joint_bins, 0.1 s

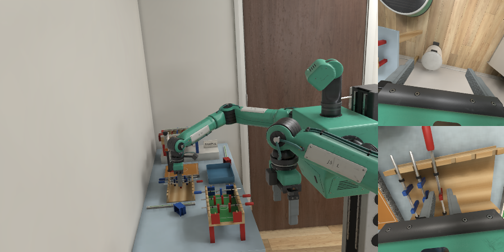R joints 92 47 -104 83 -87 78 -141, 668 -336 803, 0 0 -100, 6 100 0, 24. L joints 158 81 -129 120 113 -109 40, 395 435 1072, 0 0 -100, 0 100 0, 110. Torso joints 523. Base. Camera 665 1196 1550, -4 -96 -28, -99 7 -9

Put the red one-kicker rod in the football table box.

128 128 128 128 128 128 128 1 128 128 128 128 128 128 128 255 128 128 128 128
